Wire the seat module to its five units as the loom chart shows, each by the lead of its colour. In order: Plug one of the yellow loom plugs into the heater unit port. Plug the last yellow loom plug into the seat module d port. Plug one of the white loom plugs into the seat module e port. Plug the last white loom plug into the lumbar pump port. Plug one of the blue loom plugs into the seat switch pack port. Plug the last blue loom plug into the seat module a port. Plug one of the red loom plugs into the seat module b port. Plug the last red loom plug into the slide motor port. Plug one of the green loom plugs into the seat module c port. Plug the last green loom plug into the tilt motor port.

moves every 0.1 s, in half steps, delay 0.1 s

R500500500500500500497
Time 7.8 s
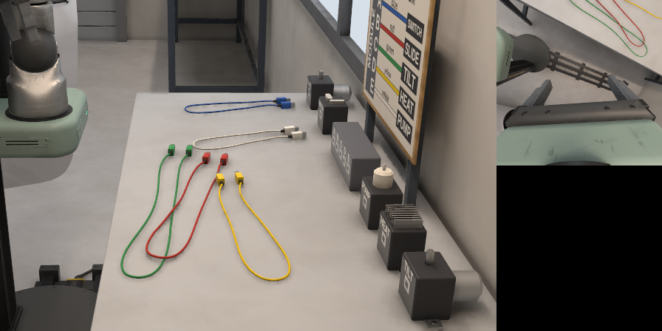C522 R397585605524597495553483417110e373519697

R508504502500490502500
R522512503498472504493
R540524504496450506500
R556532505494428508492
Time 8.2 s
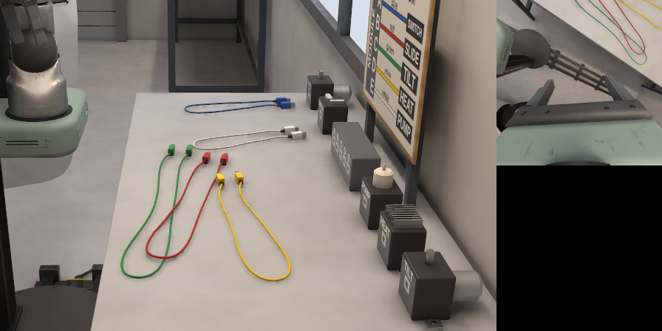C522 R400586605522598498565484426100e374519696

R568538504492414508500
R572540504492410506492
R572540504490408507500
R574542504488406505493
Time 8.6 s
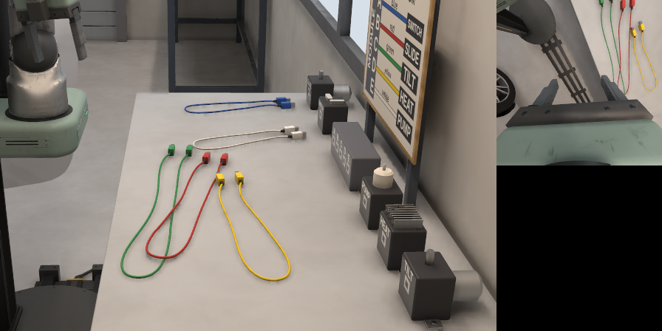C522 R415595606515599505597486481084e378520689

R574542504488406503500
R574540502488408499492
R574540502488408497500
R574540504488406495493
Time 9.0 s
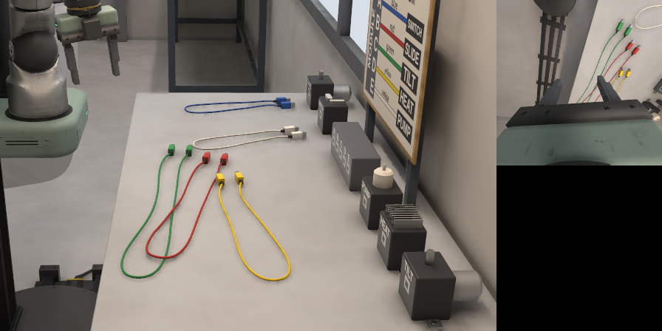C522 R430603607510599505589488543069e384522682

R576540504488406493500
R576540504489406491492e520516461
R576540504491406490500
R576540504493408488492
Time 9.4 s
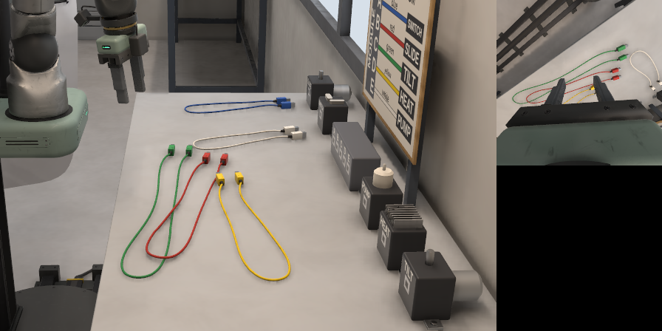C522 R448613608512599505529492595054e390525675

R579540508497408488500
R576540506499406488493
R574540506501406486500
R575540508501408486492
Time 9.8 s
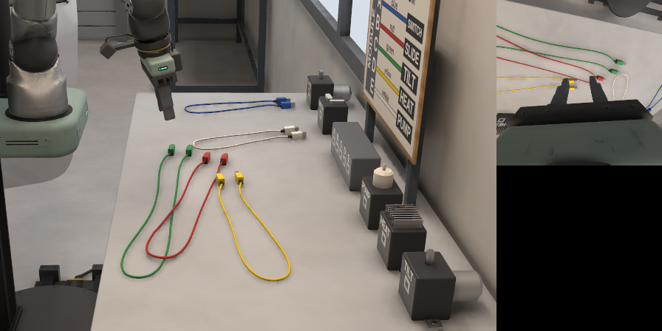C522 R465622609515598513459494591039e396532663

R573540508503406488500
R573542508507406490494
R572542506509408489500
R570540506510408491493
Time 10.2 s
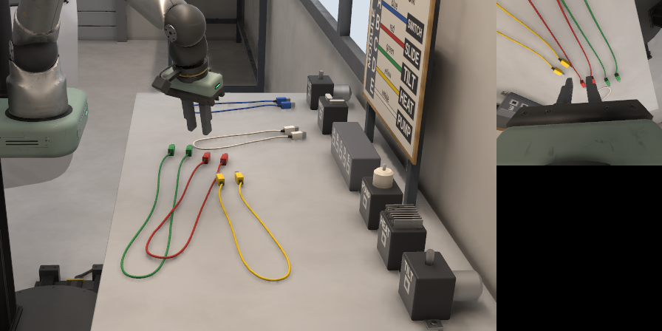C522 R481631610509596527409497541025e406545649

R562538507510414493500
R554536505510424495500
R546534504506448498500
R542532504
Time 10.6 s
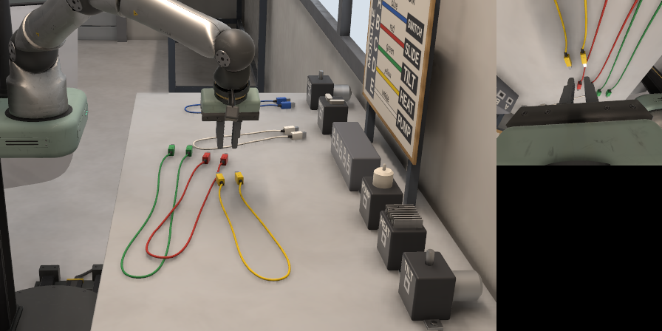C522 R495639611493593535402500481018e422566639

R530524502
R518514501
R508506502500500500500
hold
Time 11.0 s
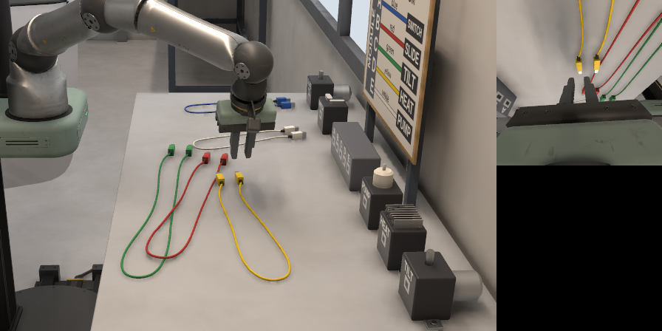C522 R500643612492593535403500477018e430575639

hold
hold
hold
R490526495511498481500
R480548491520498463500
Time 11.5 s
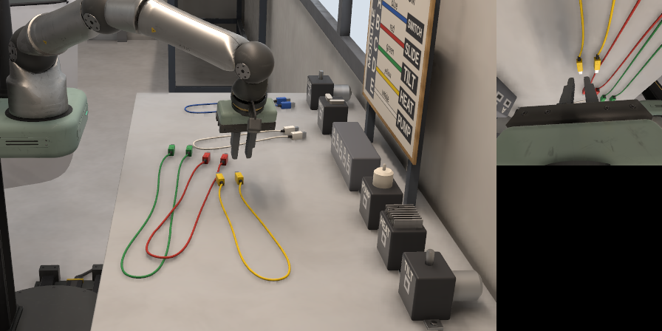C522 R501644612493593536403502477018e430575639

R480544491518500461500
R494530500510500467500
R500522500505500480500
R500518498
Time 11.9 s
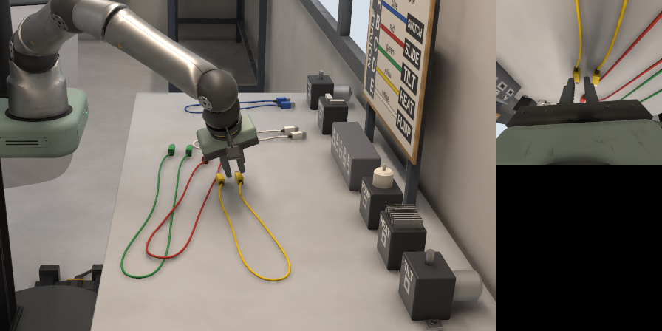C522 R497653611516587546407529477018e416573631

R508510502
R514506505
R516510505
R514512505
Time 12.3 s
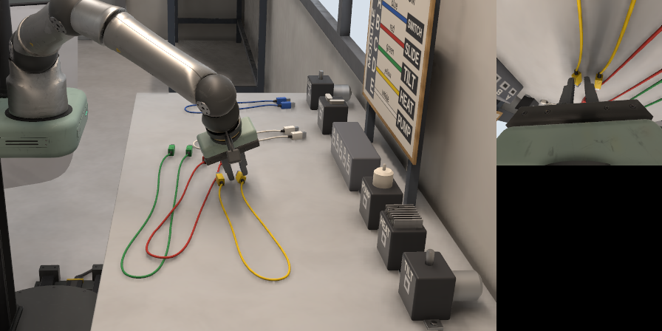C522 R500653611518587546408531478018e416575630

R512510503
R510510503498500504500
R510504503495500518500
R508504502492500534500
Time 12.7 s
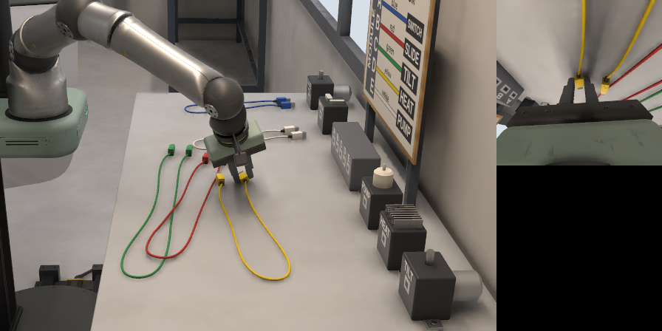C522 R502655612516588546407529477018e418577630

R508508502490500541500
R504508500490500537482
R502504500493500522500
hold
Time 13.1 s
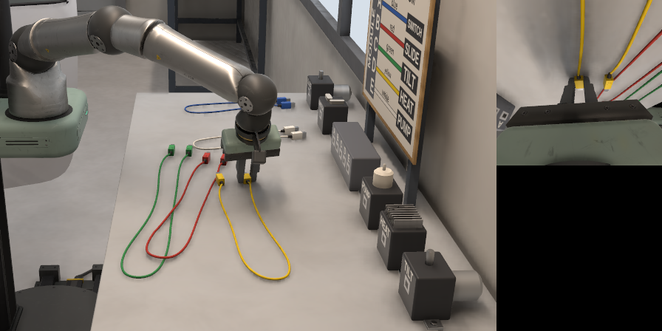C522 R504656612494591540403504477016e433586637

hold
hold
hold
R504470504
R510442507500506500500
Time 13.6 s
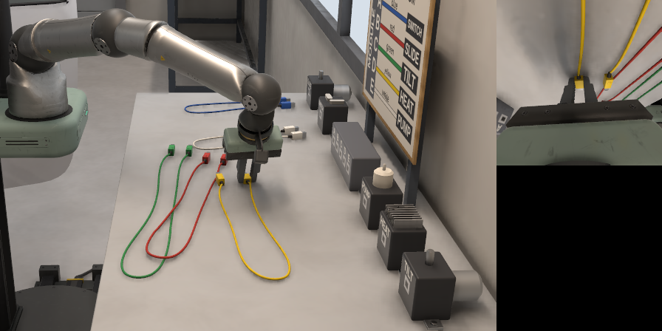C522 R504656612490591539403500477016e435587638

R527440517500538500500
R541458524500572500500
R552470529500588500500
R556476531500590500500
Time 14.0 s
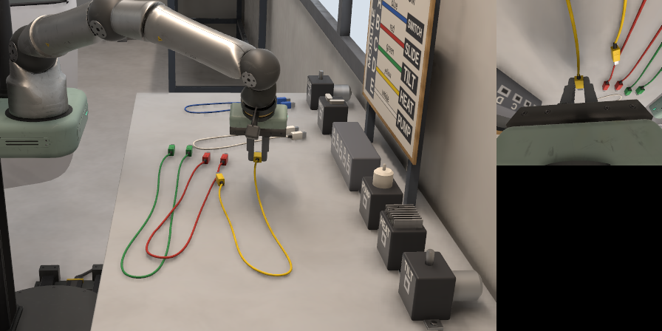C522 R511645616505592540401500513016e433579640

R545484524500574498500
R531488516500550498500
R514494507500526500500
R506498502
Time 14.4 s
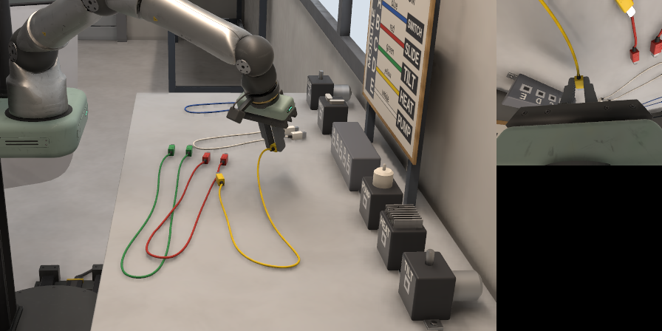C522 R519641621523592533418500558016e429567644

hold
hold
hold
B500495500
B500485500
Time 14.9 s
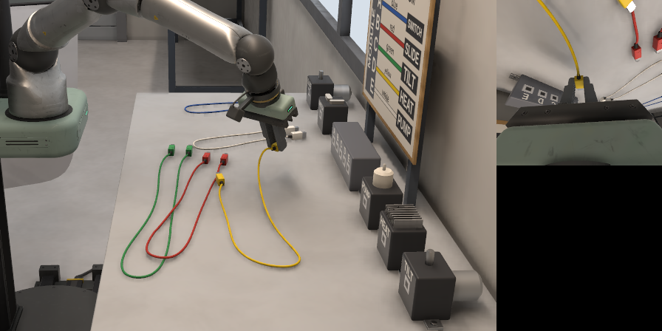C522 R520641621524592532419500559016e429566645

B500473500
B500463500
B500455500
B500448500
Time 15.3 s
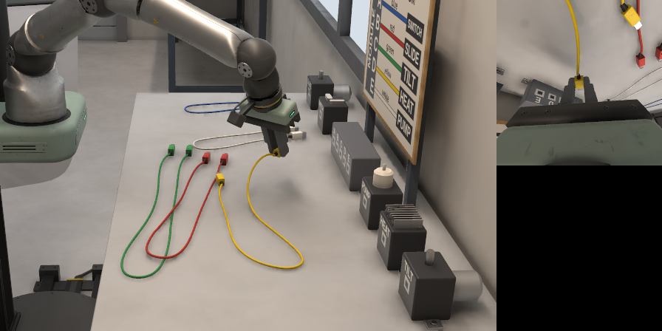C522 R520641610524592532419500559016e430566634

B500441500
B500437500
B500435500
B500434500
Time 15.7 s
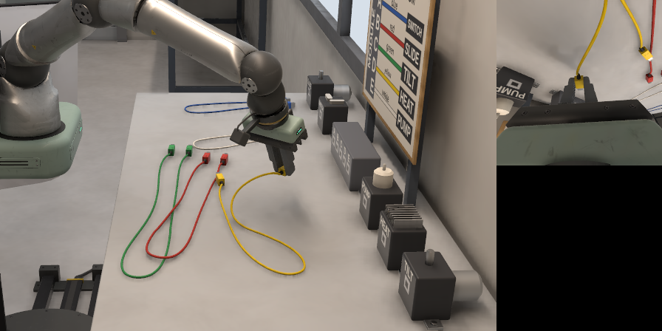C522 R522641589524592532419500559016e432566609

B500435500
B500438500
R500500502 B500442500
B500448500
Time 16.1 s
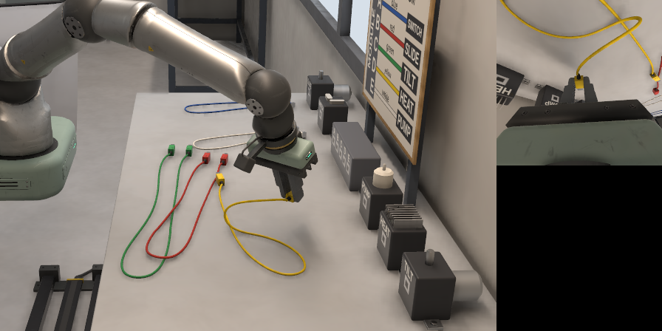C522 R525641557524592533419500559016e434567581

B500456500
B500465500
B500475500
B500485500
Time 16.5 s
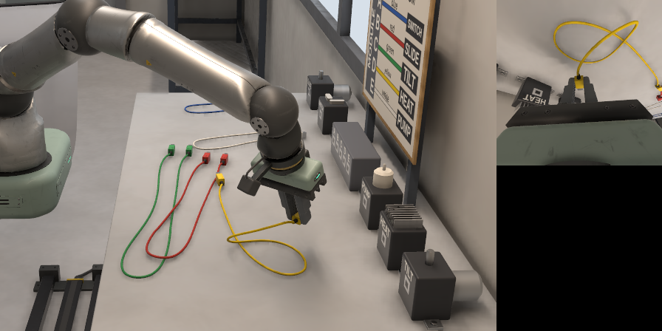C522 R526641537524592533419500559016e435566561

hold
hold
hold
hold
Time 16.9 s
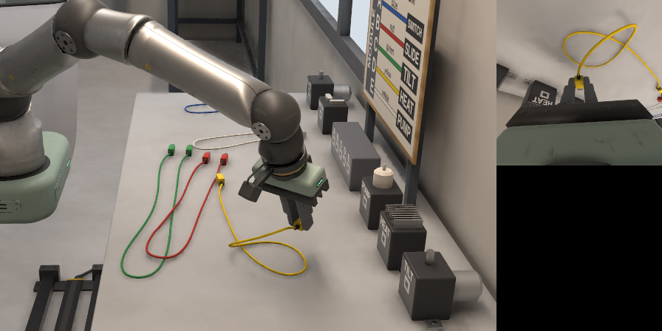C522 R526641533524592532419500559016e436566557

hold
hold
R510500499500516500500
R522500499500534500500
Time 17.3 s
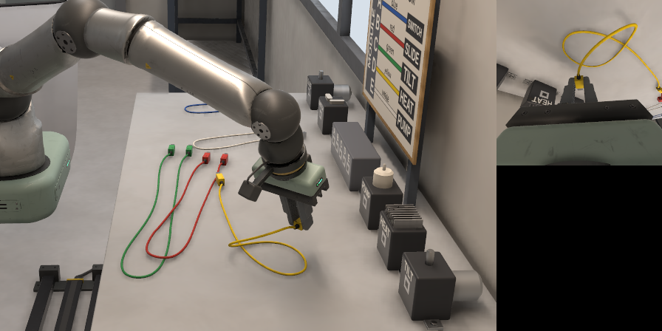C522 R527641533524592532420500560016e436566557

R534500500500554500500
R544500498498570500500
R548502498498580500500
R548506498498580500500
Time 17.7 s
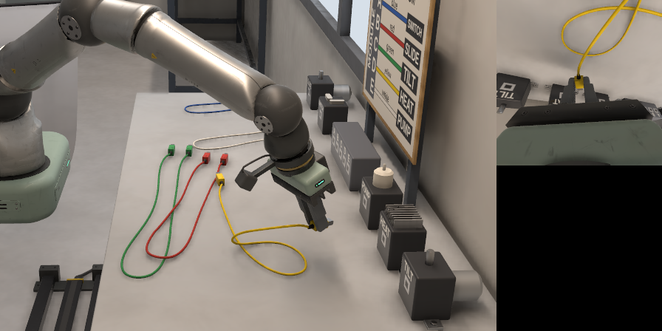C522 R535642533535592518454500589016e437562562

R548514498500560498500
R550518501500536498500
R546522502500518500500
R538522502
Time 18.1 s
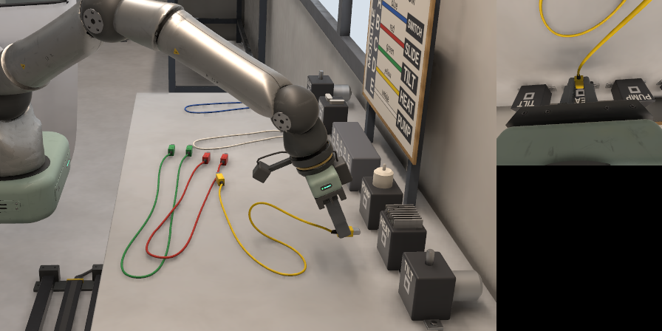C522 R544644532540592504490500599016e444563570

R524518501
R512510501
R506502502
hold
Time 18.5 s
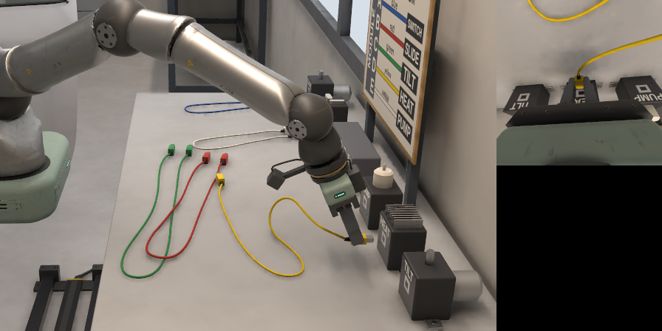C522 R550648533540592503492500600016e449569571

hold
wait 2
R506500502498500500500
R514500503498502502500
R516500503498502502500
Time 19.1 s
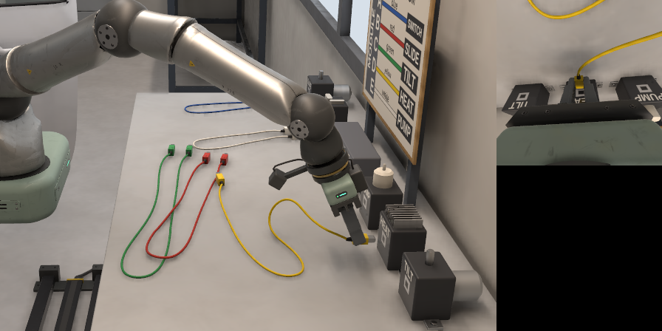C522 R551648533540592502492501600016e450569571

R514500501
R512498501
R514500501
R516500499
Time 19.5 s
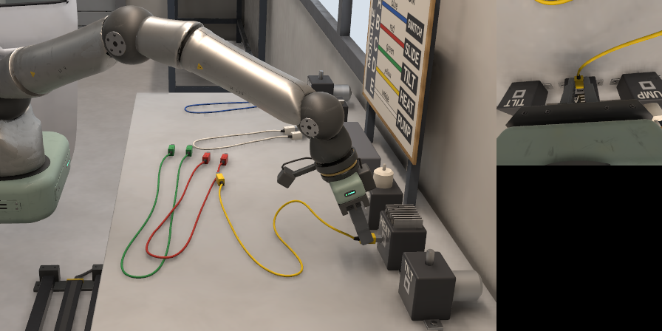C522 R554648534539592501493502600016e452573572

R518500501
R522500503
R524500503
R522500501
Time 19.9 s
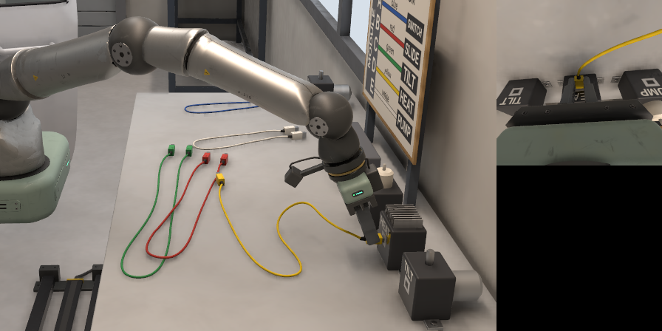C522 R557648534538593501493501600016e455577572

hold
hold
R506500500
R498500500
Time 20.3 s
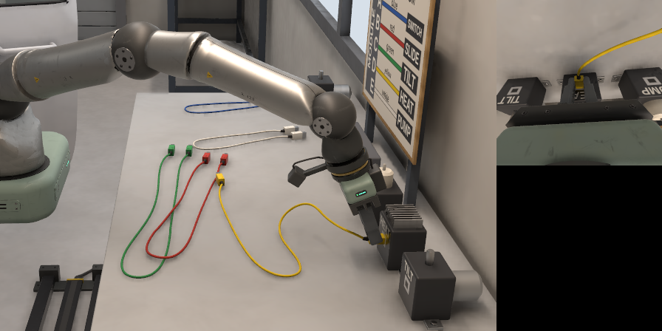C522 R558648534538593502493501600016e456580573

R496500500
hold
hold
R496498500500500500510
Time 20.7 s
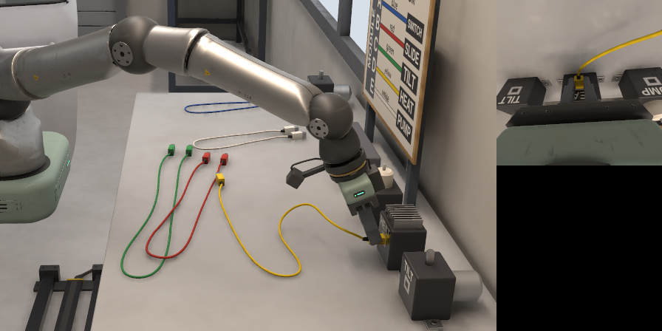C522 R558648534540592501493502600016e455577572

R496498500500500500509
R498496500
R488478503
R473460511500494500500
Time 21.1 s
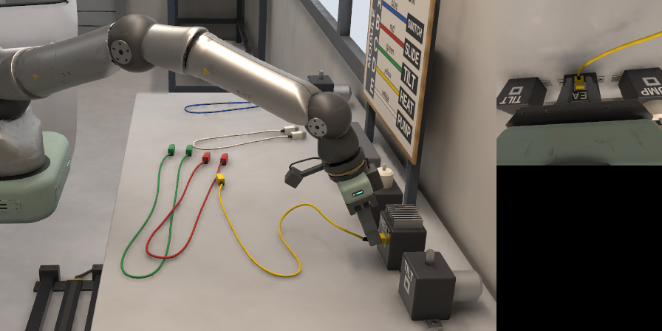C522 R557647534539592501493502600025e455576572

R452464541500472502500
R436484569500450504500
R424494588500438504500
R419498594500434504500
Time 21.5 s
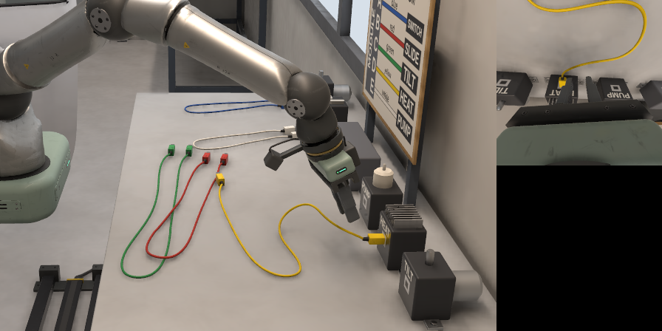C522 R546641544537592511468502595025e446563573

R419502598500432504500
R417502598500432504493
R417502596498434504500
R417500594498434504500
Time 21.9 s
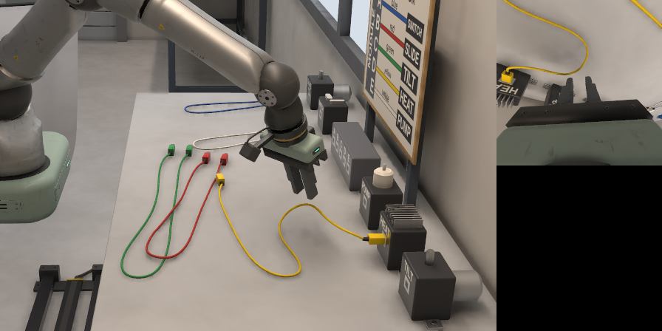C522 R528641566525593526426501567018e435550573

R417500594498432504500
R417502594498432504500
R417502594498434502500
R417502592498434502500
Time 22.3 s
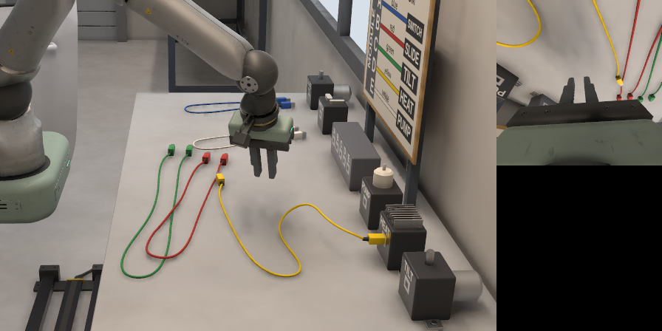C522 R510641587509594532403501523018e428542576

R420506584498436502500
R428512578498442502500
R447518557500464502500
R466518538
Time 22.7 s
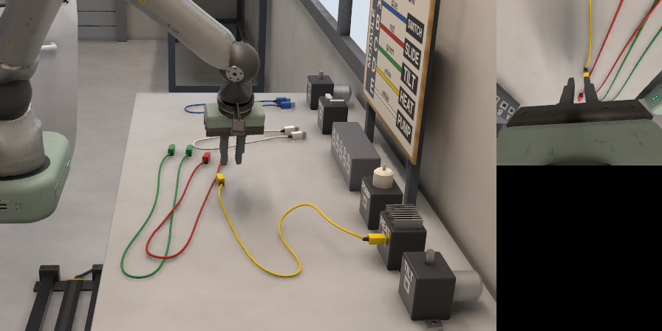C522 R494643605494595531402500479018e423537581

R481516521
R491508513
hold
hold
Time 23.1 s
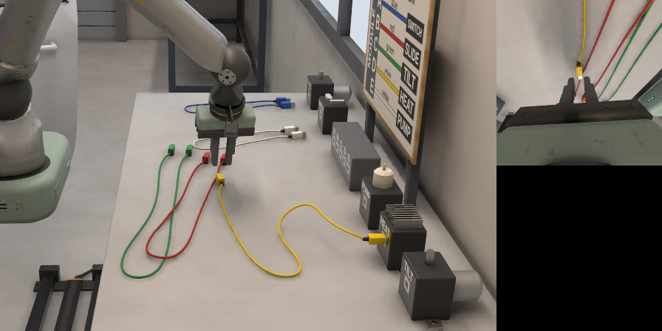C522 R490646609493595531403500478018e422536583

hold
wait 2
R490516499505498480500
R482530499510496461500
R484530497510498459500
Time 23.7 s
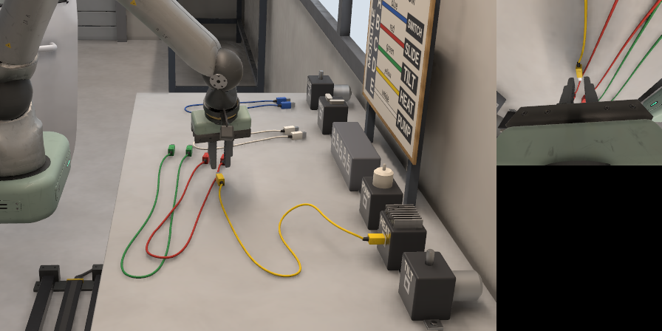C522 R489648609502594534403510477018e420535582

R496528498508500466500
R500522500505500480500
R500516500
R506510504
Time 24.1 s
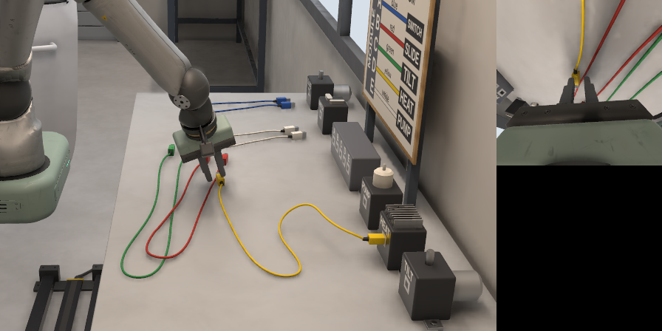C522 R488654608521590538408531477018e413536574

R512508503
R516510503
R514512503
R512510503
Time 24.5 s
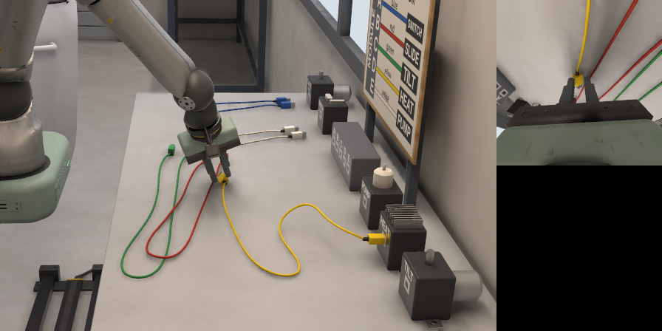C522 R491654609521590538408532477018e415537573

R512506503498500504500
R510504501495500520500
R508506500492500536500
R508506502490500541500
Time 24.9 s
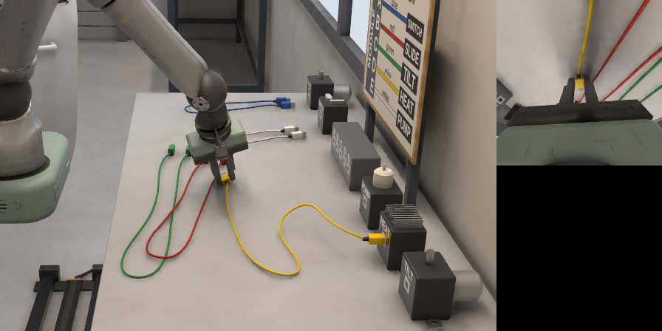C522 R493656609512592536405521476018e420539575

R504506500490500535482
R502504500493500520500
hold
hold
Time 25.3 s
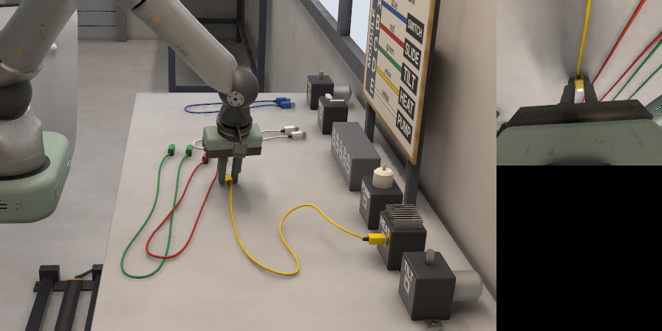C522 R494656610492595531403500476016e431542582

hold
hold
R502478500
R508454502500504500500
R524448507500528500500
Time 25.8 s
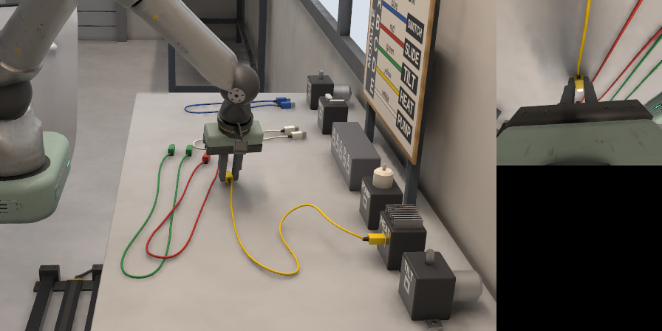C522 R494653610492595531403500476016e430541582

R545460514500556502500
R561474517500576502500
R571486518500584502500
R575490516500588500500
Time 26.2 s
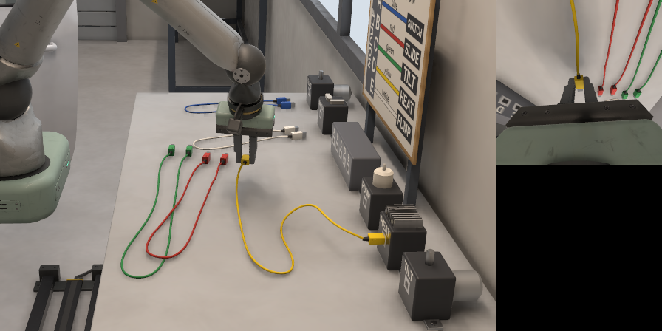C522 R505646612505595531402498521016e428537588

R575492516500590500500
R575490516502590500500
R573492514502588500500
R571494512502588500500
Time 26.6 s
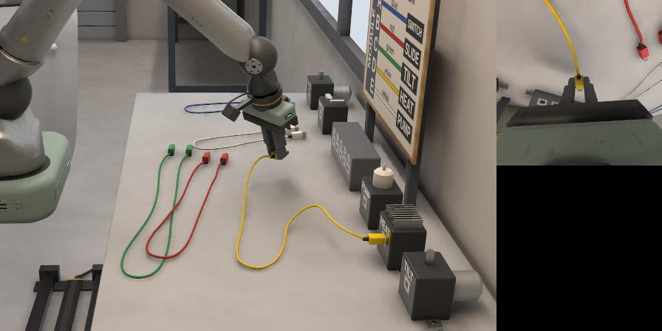C522 R522644616523595523437497578016e433537598

R569500512502584500500
R565508511500564500500
R559516509500540500500
R548522505500520500500
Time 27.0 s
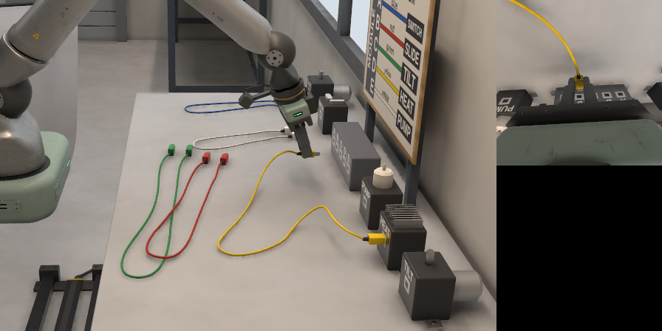C522 R535644618531595510483496598016e440540612

R538522504
R524516503
R514508499
R506502500
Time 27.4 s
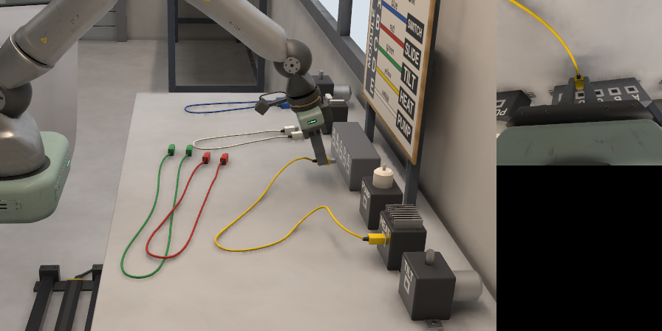C522 R543648619532595507492496600016e447546615

hold
hold
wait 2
R506500502
R514500501502502502500
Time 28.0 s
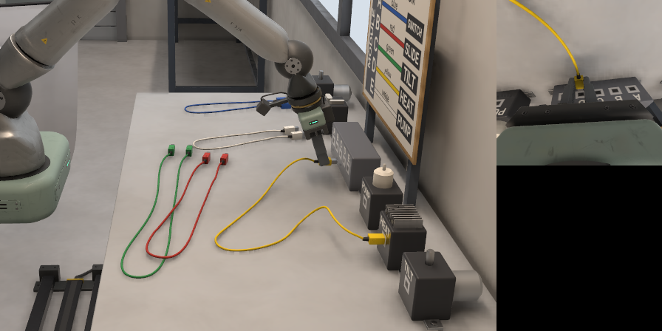C522 R544648619532595507492496600016e447547615

R516502501
R514502501
R514498501
R514500501
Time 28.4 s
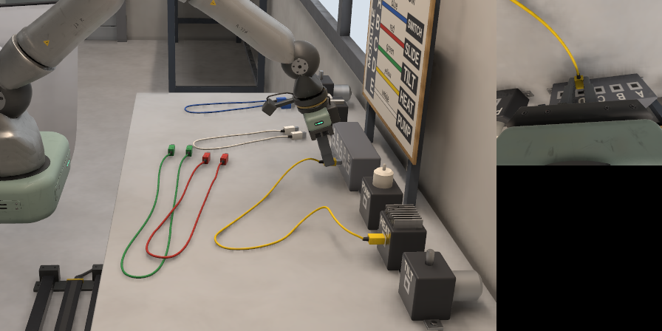C522 R547649619531595507493495600016e450549615

R516500501
R518502501
R522502501
R524502503
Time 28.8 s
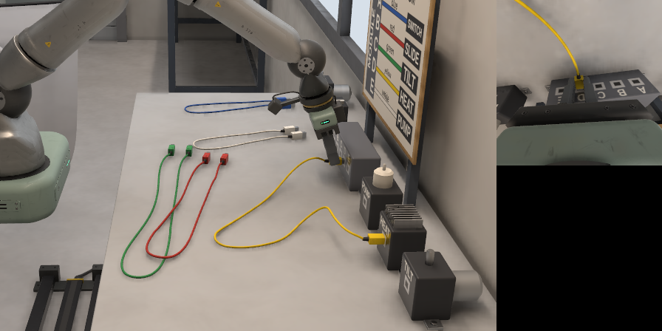C522 R550648620530595507493495600016e451551616

R524502503
hold
hold
R506502500
